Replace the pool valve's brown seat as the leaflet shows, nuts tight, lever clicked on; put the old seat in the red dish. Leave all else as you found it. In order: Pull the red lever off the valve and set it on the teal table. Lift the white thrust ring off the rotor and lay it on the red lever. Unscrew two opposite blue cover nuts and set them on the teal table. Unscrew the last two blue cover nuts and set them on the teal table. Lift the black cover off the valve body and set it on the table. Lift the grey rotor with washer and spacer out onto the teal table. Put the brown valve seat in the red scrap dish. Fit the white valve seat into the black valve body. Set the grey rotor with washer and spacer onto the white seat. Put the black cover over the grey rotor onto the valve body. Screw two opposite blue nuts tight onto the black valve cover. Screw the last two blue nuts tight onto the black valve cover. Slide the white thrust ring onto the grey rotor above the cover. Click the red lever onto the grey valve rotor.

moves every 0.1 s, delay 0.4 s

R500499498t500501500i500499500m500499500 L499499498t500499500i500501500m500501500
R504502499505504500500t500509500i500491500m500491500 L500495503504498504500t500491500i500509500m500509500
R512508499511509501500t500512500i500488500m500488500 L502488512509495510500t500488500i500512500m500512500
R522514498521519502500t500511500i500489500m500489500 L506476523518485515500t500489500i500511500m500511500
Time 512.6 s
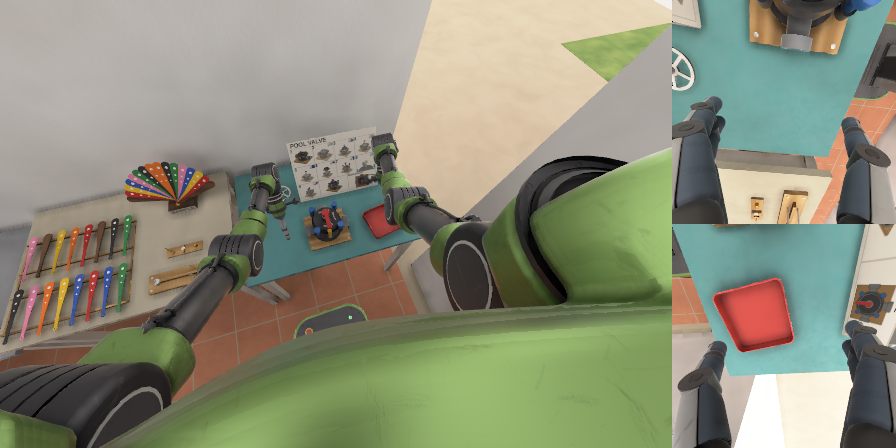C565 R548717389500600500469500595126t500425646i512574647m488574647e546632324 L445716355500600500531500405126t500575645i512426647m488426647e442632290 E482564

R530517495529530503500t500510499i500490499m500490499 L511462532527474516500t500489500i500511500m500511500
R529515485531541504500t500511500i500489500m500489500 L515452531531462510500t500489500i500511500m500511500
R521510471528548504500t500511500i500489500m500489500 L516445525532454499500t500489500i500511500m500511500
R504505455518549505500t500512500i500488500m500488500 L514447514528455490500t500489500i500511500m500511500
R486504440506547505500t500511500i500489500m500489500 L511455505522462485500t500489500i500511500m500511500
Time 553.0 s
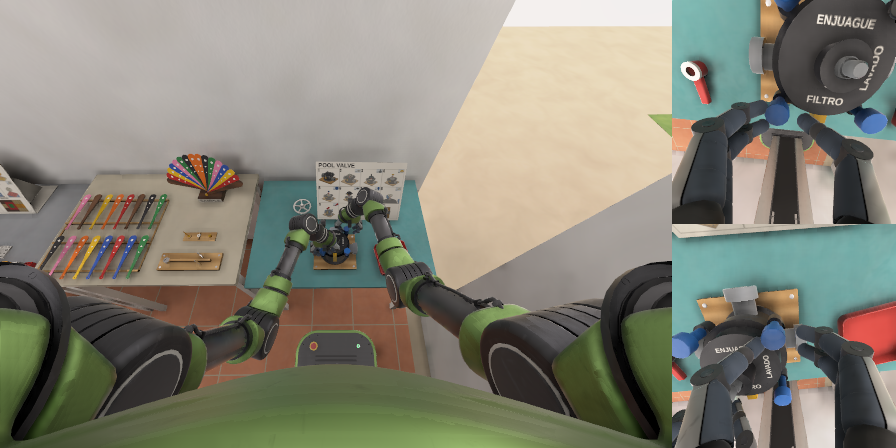C560 R514725369504600500600496501034t500471646i512522646m488522647e547646287 L487725343495600500600505500031t500524646i512474647m488478647e450655260 E500560

R495499522 L496499523
R501499521i500493499 L498500523t500494499
R509499517i500492499 L504501518t500490498
R515499511i500497499m500495499 L512501510t500489498
R521498503i500499500m500494499 L519500502t500491498
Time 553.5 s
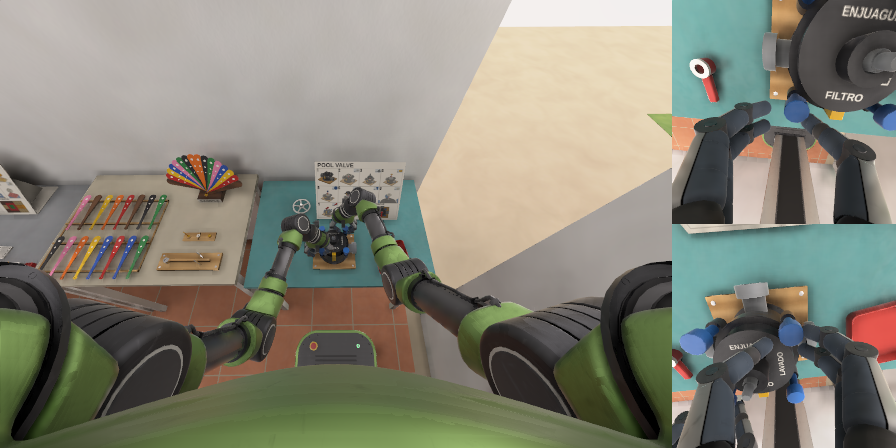C560 R508725371505600500600495501030t500478645i512528647m488522647e543644291 L481725345496600499600504500034t500529646i512478646m488478646e447655262 E500560

R520498494i500501500 L521498495t500496499
R514498485m500499500 L517498487t500502500
R507499480 L511498481
R504500476i500501500m500501500 L504499476t500503501m500504499
R501501475 L498499477m500508499
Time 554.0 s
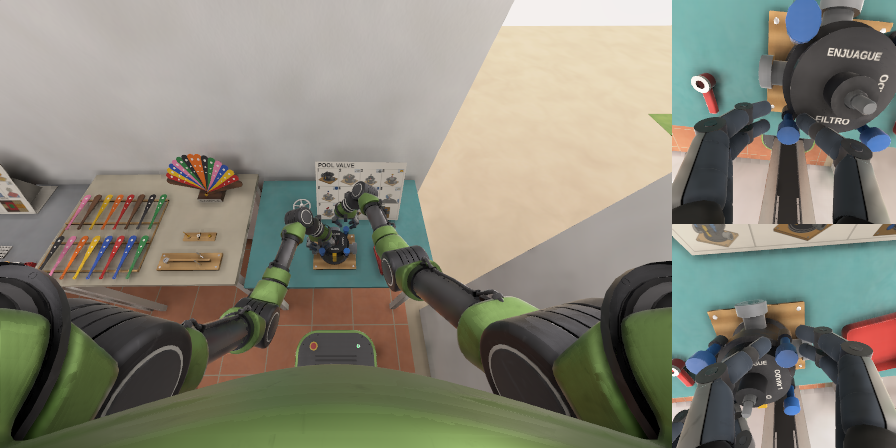C560 R512725376504600500600496501028t500477646i512521646m488523647e544640296 L484725350495600499600505500026t500521645i512478646m488477646e450654266 E500560

R495501479t500509498 L490499481m500509498
R488501487t500510498 L484500486m500504499
R481499495t500509498 L480499495m500501500
R480500503 L481500503m500499501
R483500511t500499500 L487500512
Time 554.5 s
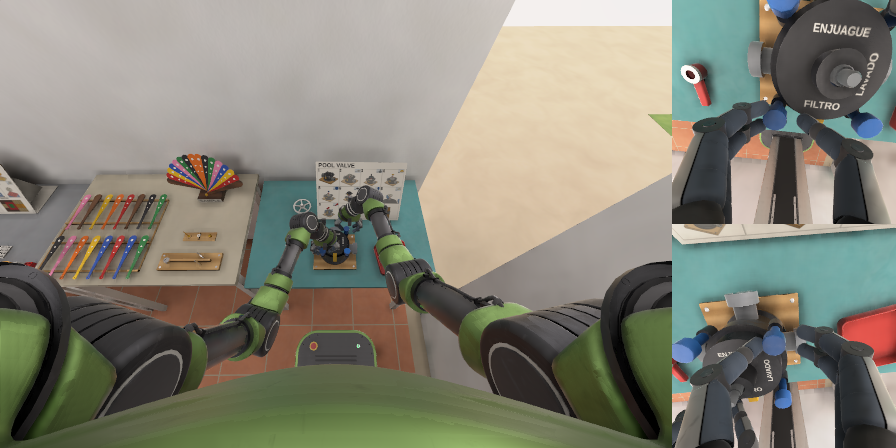C560 R515724371504600500600496500036t500469647i512522646m488522647e547645288 L488725345495600500600505500031t500523645i512474647m488475647e450655261 E500560

R489499518 L498500514m500499500
R495499522t500497501i500496499 L508500513
R501498521i500493499 L512500509t500494499
R509498517i500492499m500498500 L510501505t500493498
R512499507i500496499m500494499
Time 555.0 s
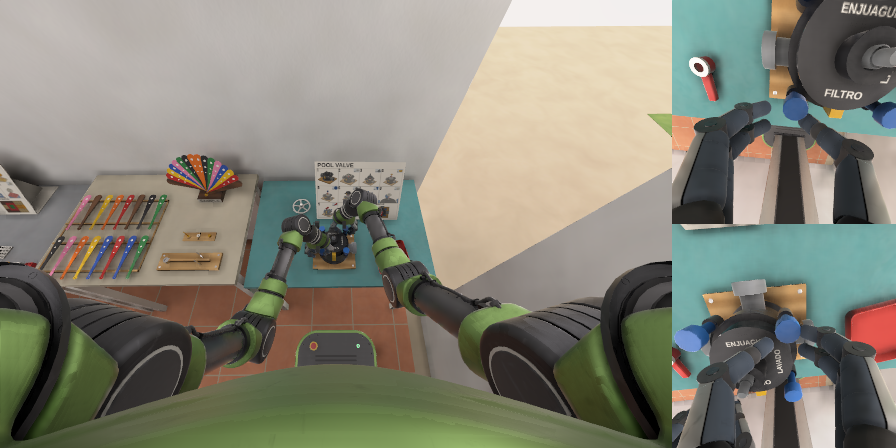C560 R508725370505600500600495501028t500479645i512526647m488523647e543645289 L481725343496600500600504500031t500526646i512478646m488478647e447655260 E500560

R509499493i500499500m500493499 Lt500498499
R504499484i500501500m500495499 Lt500500501
Rm500499500 Lt500501501
hold
R500499496i500501500m500501500
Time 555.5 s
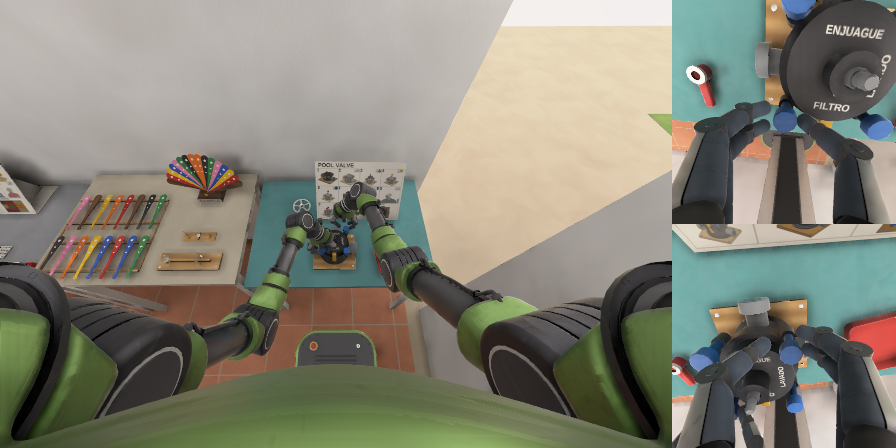C560 R509725376505600500600495501030t500477646i512521646m488525647e543640296 L485725346495600500600505500028t500523645i512478646m488478646e449655263 E500560

hold
R500500499
hold
R497499499 L497499498
R490499498 L490499498
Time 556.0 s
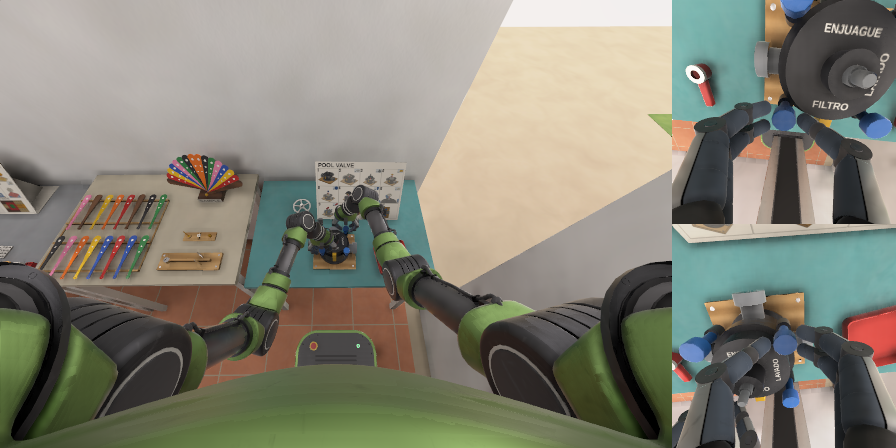C560 R510725373504600500600496501028t500477646i512522646m488522647e544643292 L485725347495600500600505500028t500523646i512478646m488478646e449655264 E500560

R487499502 L485499502
R491499509 L485499509
R499499513 L492500513t500497499
R508498514i500498500 L502500513t500494498
R515499510m500494499 L512501509t500491498
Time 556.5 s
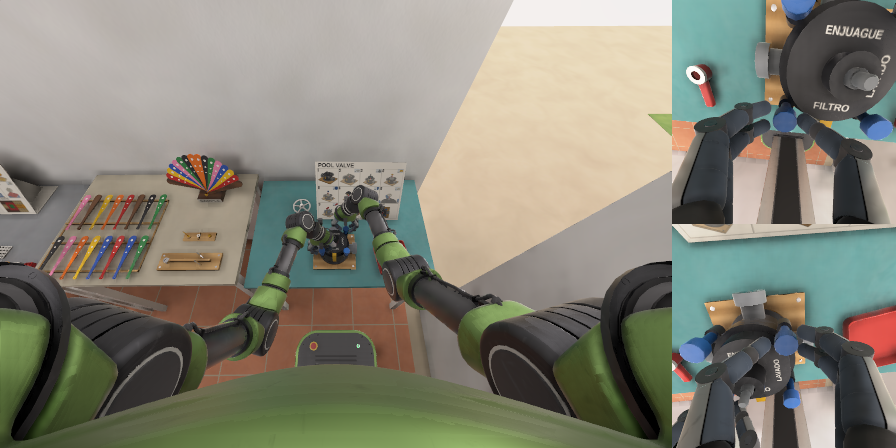C560 R510725372504600500600496501029t500477646i512522646m488522647e543643292 L484725346495600500600505500029t500524646i512478646m488478646e449655263 E500560

R520499504m500493499 L519500502t500493498
R520499495m500497500 L520499495t500498500
R513498486 L517498487t500501500
R507498480m500501500 L511498480t500502501
R504499475 L504499476
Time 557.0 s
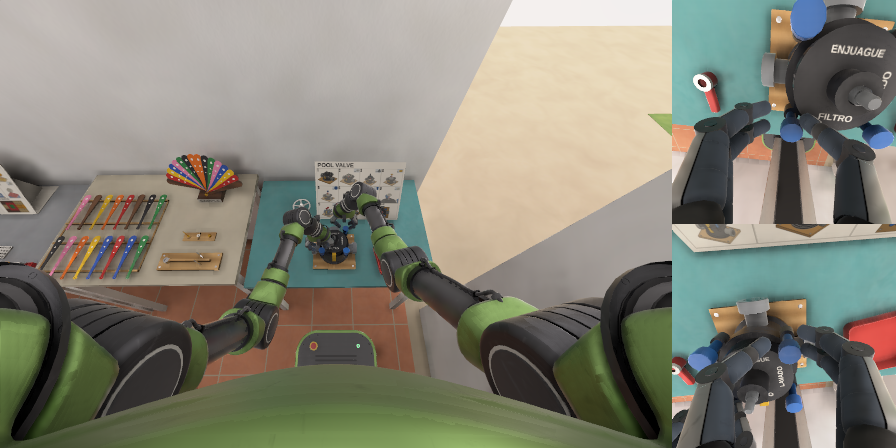C560 R510725376504600500600496501030t500477646i512523647m488524647e543640297 L482725350495600500600505500030t500524645i512478646m488478646e449654267 E500560

R501500474 L498499476m500508498
R495501479t500509498 L490500481m500509498
R488500487t500511497 L484500486m500505499
R481499496t500509497 L480500495m500501500
R480500503t500504499 L481500503m500499501
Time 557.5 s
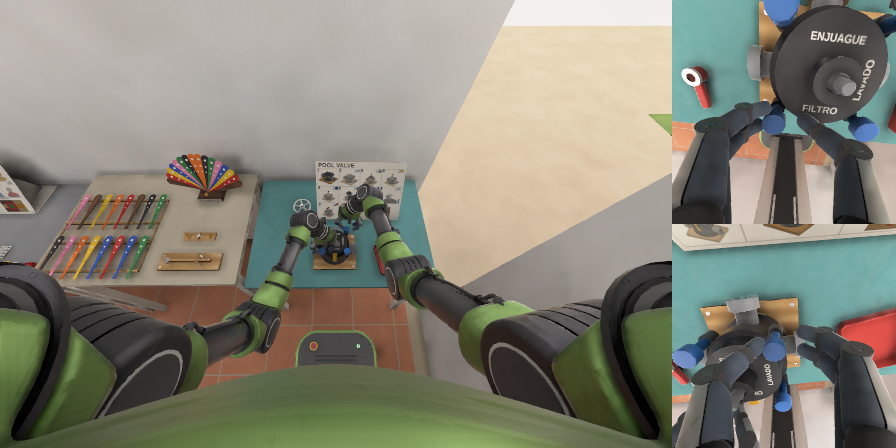C560 R514724373504600501600496500036t500469647i512522647m488522647e546644290 L488725346495600500600505500032t500523645i512477647m488471648e450655263 E500560

R483500511t500499501 L487500512
R492499514t500497501 L493500518
R502499512 L495499523
R509499507i500493498 L498500523t500493499
Ri500493498 L505501517t500490498
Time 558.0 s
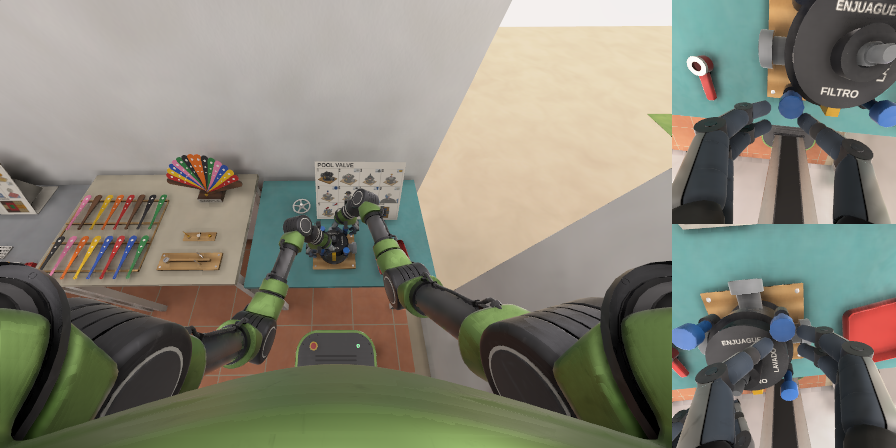C560 R509725369504600500600496501026t500480644i512523647m488522647e544646288 L482725343495600500600505500029t500524646i512478647m488479646e447656260 E500560

Ri500498499 L510501506t500488498
L512499491t500491498
R501499498500509500500i500501501 L510499484501510500500t500496499
R501501498500529500500 L506501485501531500500t500501500
R501502499500548500500 L502502490500551500500t500502500
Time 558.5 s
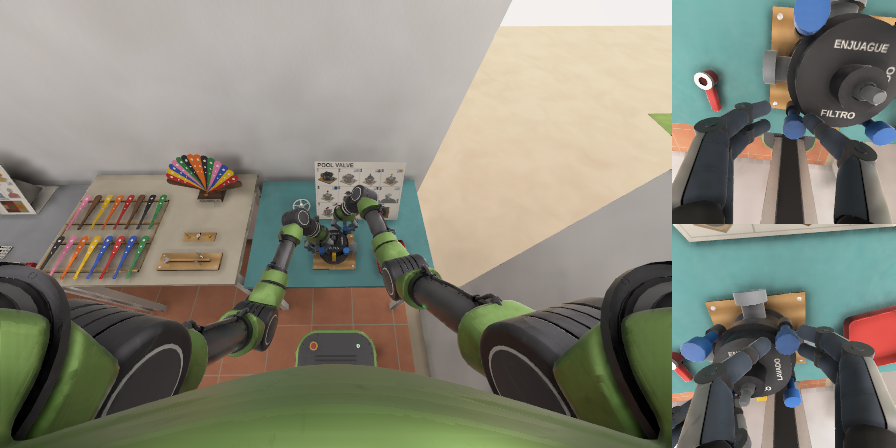C560 R510725373504600500600496501029t500477645i512522646m488522647e543643292 L481725350496600500600504500033t500528647i512478646m488478647e448654266 E500560

R501502500500562500500 L500502495500566500500t500502500
R500501500501566500500 L500500498499570500500
R499499501501566501500 L500500498499571500500
R498498500502559501500 L500499498499563500500
R499498500502542501500 L500498498499544499500
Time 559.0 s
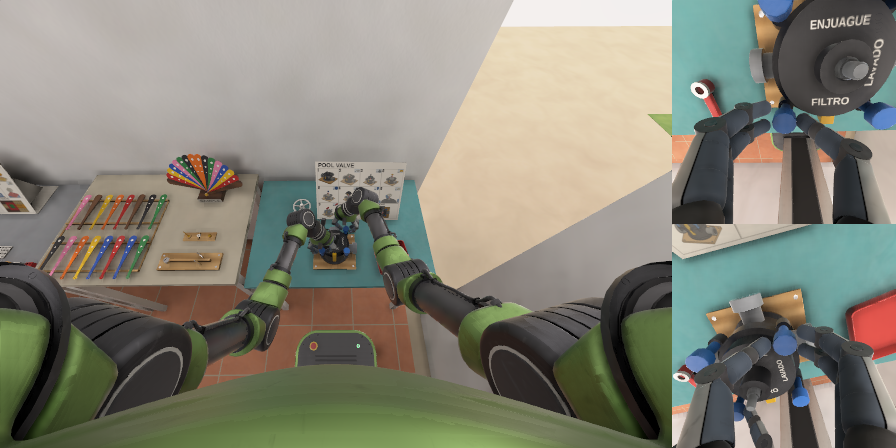C560 R511725373505600498598495479029t500477645i512522647m488522647e544645289 L485725347495600502597505477027t500522645i512478646m488478647e450654267 E500560

hold
L500498499499510500500
hold
L500500499
L500500499500500500500
